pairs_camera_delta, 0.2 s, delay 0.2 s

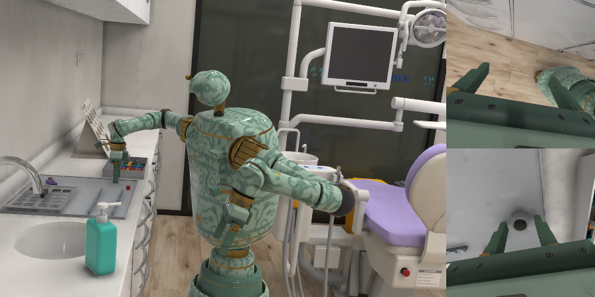R -455 122 2099, -8 98 20, -9 -20 98, 49. L -8 259 1359, -42 90 14, -13 -20 97, 110. Base. Camera 600, 9 -98 -19

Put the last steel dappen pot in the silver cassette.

R: position x=+0 y=-3 z=-1 grip=-48 | base forward=+0 left=+0 turn_left=+0.0
